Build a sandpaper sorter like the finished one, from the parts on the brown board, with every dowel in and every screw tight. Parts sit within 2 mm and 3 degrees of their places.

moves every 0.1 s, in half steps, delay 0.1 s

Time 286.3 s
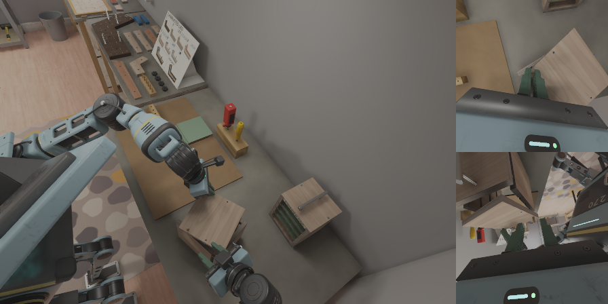C553 R505675295449564557425500433034e479655212 L506682344541591506512501401006e425640391

hold
hold
hold
hold
hold
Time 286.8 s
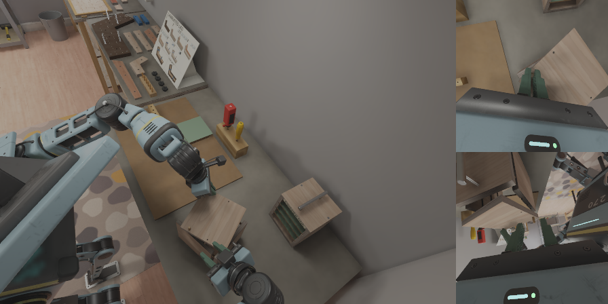C553 R506675296448564557426500433034e479655212 L507683345541591505512500401006e425640391

hold
hold
R517500501509480482540 L500498500
R536502501520462462540 L502498501
R542504496524454458540
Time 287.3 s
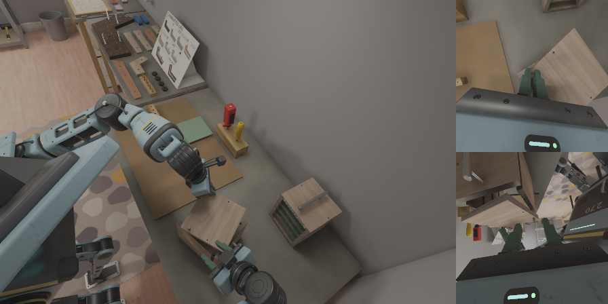C553 R508675296449566555433510426049e480655214 L507682345541591505512500401006e425640391

R538504485522452456539 L502500501
R533502475521452458500
R530500470523450459500e505492517
R526502467521450461500
R526502465521448461500
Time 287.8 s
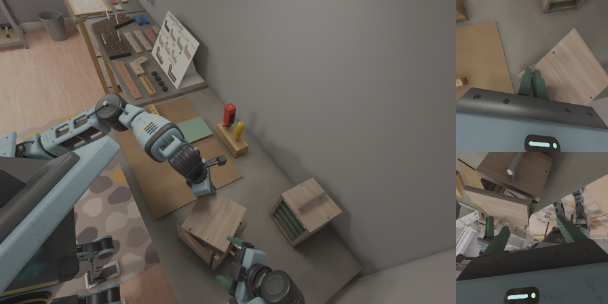C553 R518676290453574548482545412096e482655221 L507683345541591505512500401007e425641391

R528502466520448462500
R530502473519448464500
R532502492519446464500
R532502511516444464500
R528502525516442464500e507482558
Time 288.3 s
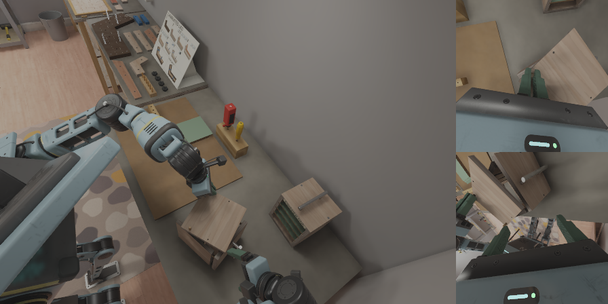C553 R527676285459583539547556431096e484655229 L507683345541591506512500401007e425641391

R522504533516442467500
R519508534515442469500
R519514534515442469500
R520518529515442469500
R521526522513442472500
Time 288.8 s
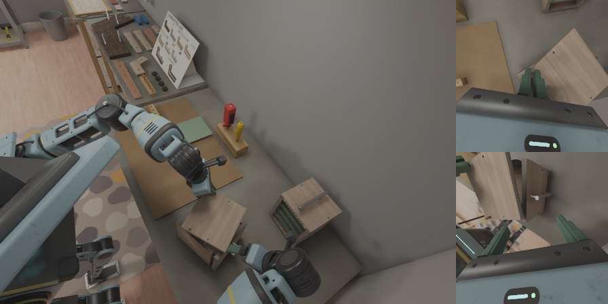C553 R532678293465588531585544472096e485653241 L507683345541591505512500401007e425640391

R520532516513440472500
R521534512511438473500
R521536506510438475500
R519538502510438475500e501510506
R518538499510438475500e503510497
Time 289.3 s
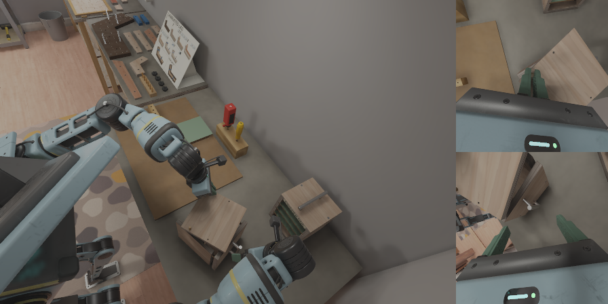C553 R537688296472593523594521528096e486655250 L507683345541591505512500401007e425640391

R517538498509438476500e504510501 L498498499
R516538500506440479500
R516530500504446483500
R510518500503464487500
R504512501502482494500
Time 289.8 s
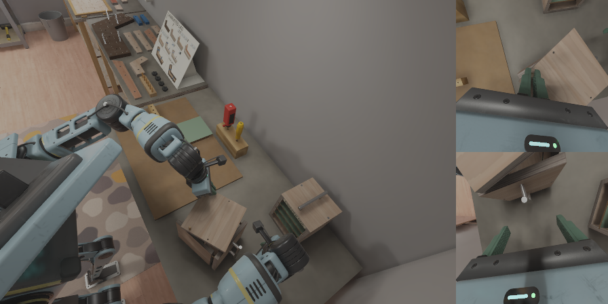C553 R542697296480597516566501575096e486659251 L507682345541591505512500401007e425641391

hold
hold
hold
hold
hold
Le496490499
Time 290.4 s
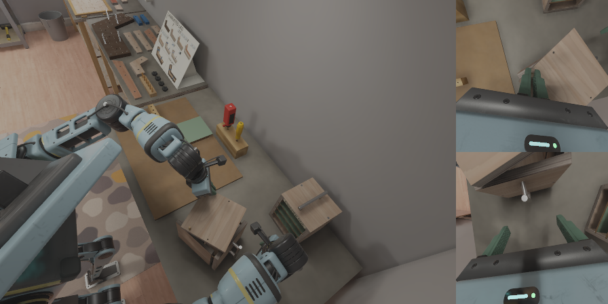C553 R542698296481597516564501577096e486659251 L507683345541591505512500401007e425641391

Le492478494
Le489468488
Le487466487
Le489466486
hold
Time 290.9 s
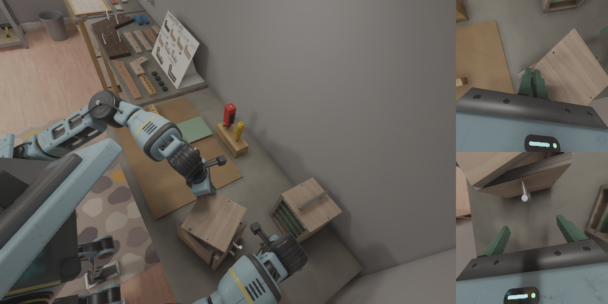C553 R542698296481597516564501577096e486659251 L507683345541591506512501401007e423635388

hold
hold
hold
hold
L497510497
L495522496497500500500
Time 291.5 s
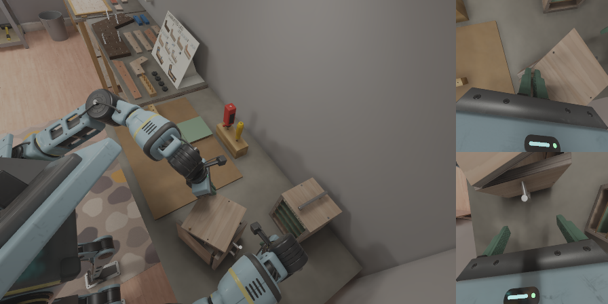C553 R542698296481597516564501577096e486659251 L507683345541591506512501401007e422633387

L495526496e500502503
L497524497
L497518497497500500500
L498512499
L500510500
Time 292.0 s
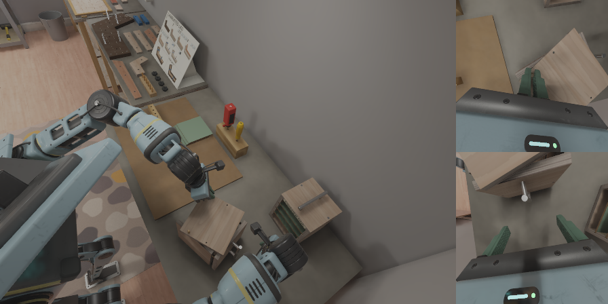C553 R542698296481597516564501577096e486659251 L506689344540591504512499401006e422634389

L500512500500500500516
hold
hold
hold
R500500500
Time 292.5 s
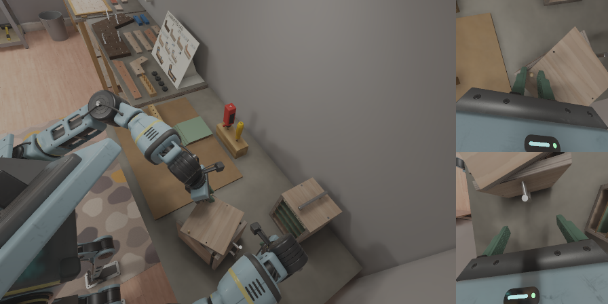C553 R542698296481597516564501577096e486659251 L506691344540591504512499401022e423635389

L500488503
L500472503
L500462500
L497464497498498499523
L483478489479492491500e485510544
L468492482455486482500e471530590
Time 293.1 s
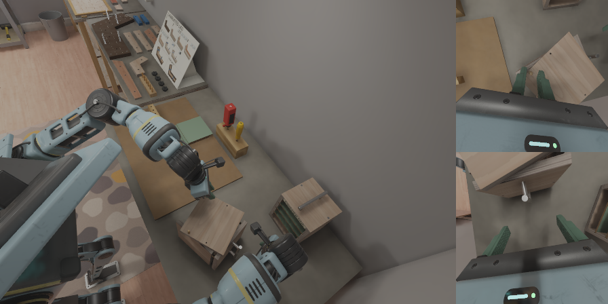C553 R542698296481597516564501577096e486659251 L506684344541591504513499401026e422633388

L461498484445484476500e457530601
L461494481445484476500e451524589
L459494477445484476500e449524579
L461498479445484476500
L465508482446484477500
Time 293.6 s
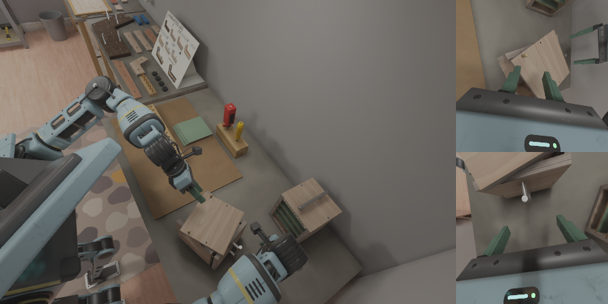C553 R542698296481597516564501577096e486659251 L496682339560575472521451415045e411640412

L470514486448486478500
L474520487450486480500
L480524489451486481500
L486526491452486479500
L491526495455486479500
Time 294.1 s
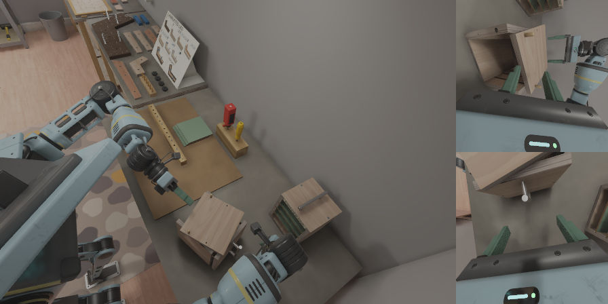C553 R542698296481597516564501577096e486659251 L488686335577542452517414452045e404660426

L493528497455486479500
L491526498457486480500e476652491
L493526499458486482500e469646478
L494518501469490485500e473612473
L497512500483494492500e481572479
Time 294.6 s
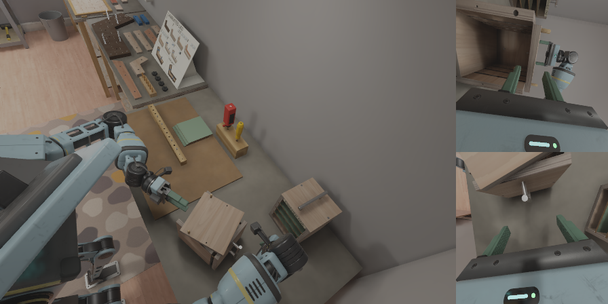C553 R542698296481597516564501577096e486659251 L485692334587507452504400492045e398700427

L500504500494496498500e493534489
hold
hold
hold
hold
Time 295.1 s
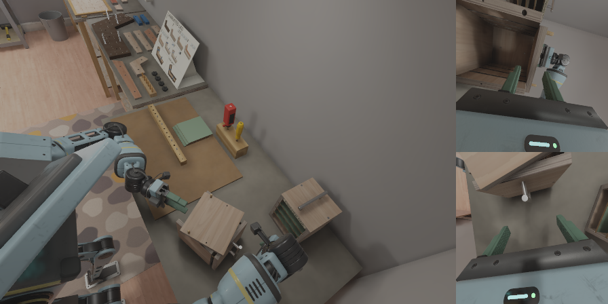C553 R542698296481597516564501577096e486659251 L485694334589501454501400500045e396709424

hold
hold
L503502500
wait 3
Le500492503
Le505476509
Le507462516
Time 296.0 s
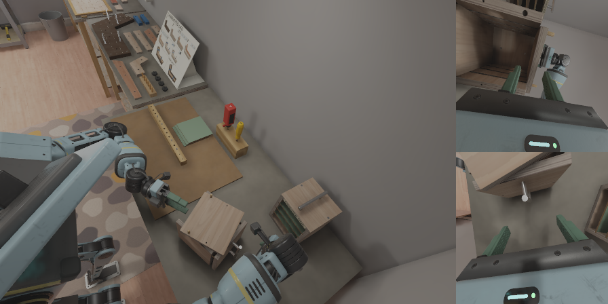C553 R542698296481597516564501577096e486659251 L485694334589501454501400500045e396709424

L500500500e510458513
L500498500e508460512
Le506476505
hold
hold
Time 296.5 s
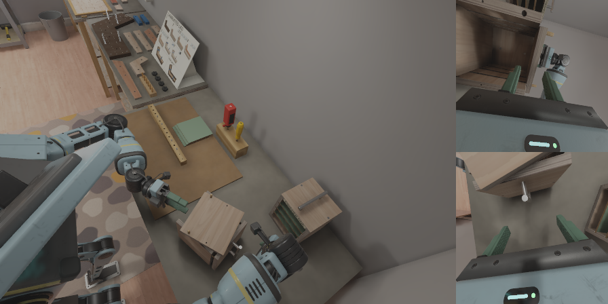C553 R542698296481597516564501577096e486659251 L485694334589501455501400500045e398700427

L528498487500500497500e519518479
L554496474e537532461
L555498473498498499500e538534456
L546500478e529528461
L541500481e525526463
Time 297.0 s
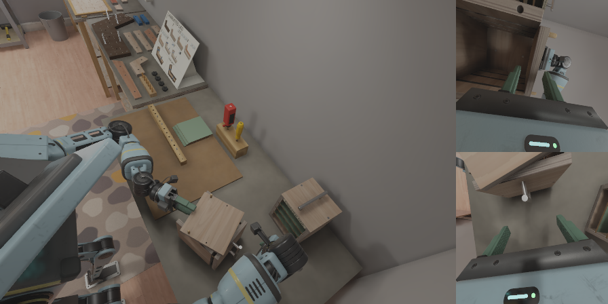C553 R542698296480597516564501577096e486659251 L494693330589499455500400501045e404705420

R500500500 L538498482e522522466
L523502488e514514480
Le505504494
hold
L499498502500500500460
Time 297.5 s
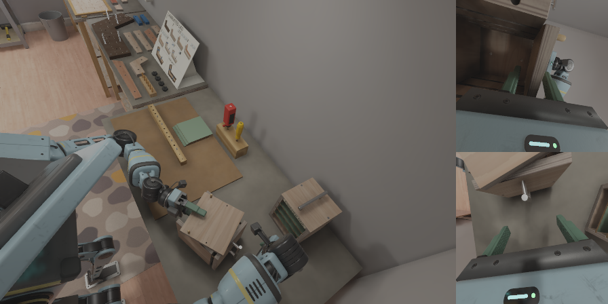C553 R542698295480597516564501577096e486659251 L502694327589499455500400501045e409709414

L500500500500500500460
L500500500500500500460
L500500500500500500472
hold
hold
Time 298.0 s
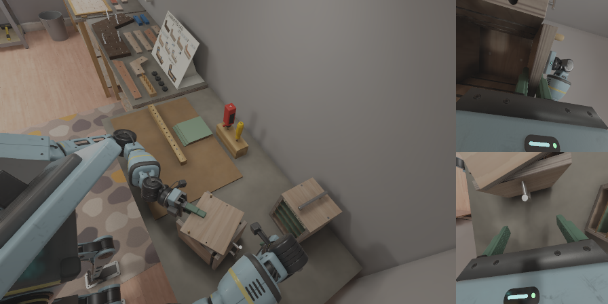C553 R542698296481597516564501577096e486659251 L501693327589499455499400501015e409709414

hold
hold
L500490500e500502497
L500480500e503498497
L500470500e506492499
L493468505e502496501
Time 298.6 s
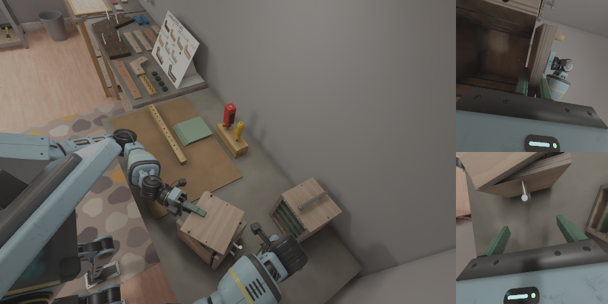C553 R542698296481597516564501577096e486659251 L501691327589500455500400501015e409708413

R495496503 L467460525e478502521
R488492508 L438452548e454492548
R486490511 L424452565
R486490511 L427456572
R487490510 L436466579e416460569
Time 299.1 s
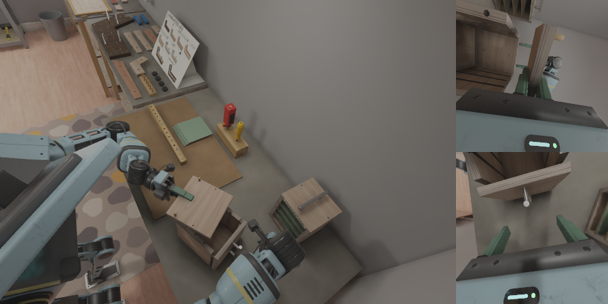C553 R540697297481597515564501577096e486659249 L488680338590500455500400501015e401705422

R488490508 L442472587500500500500e403450568
R487490510498500499500 L450480588507502508500
R486492511 L458488584513502519500
R488494508 L468496572515502525500
R491494505 L476500558517504529500
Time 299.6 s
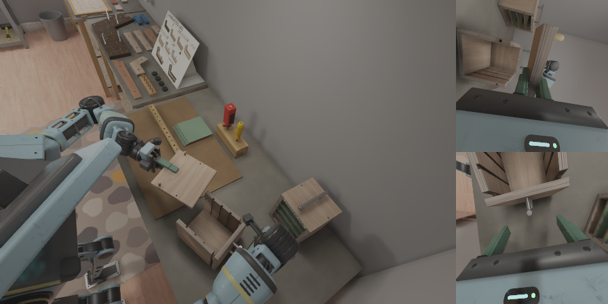C553 R536694300481597515564501577096e486658247 L474675360588512455510401494015e377688440

R493494505 L481504552519504531500
R492498507 L486516543522504536500
R491500508 L495532532527504543500
R492504507500502500500e503500497 L509542495531506548500e565450483
R493506505 L523544459531506548500e605446466
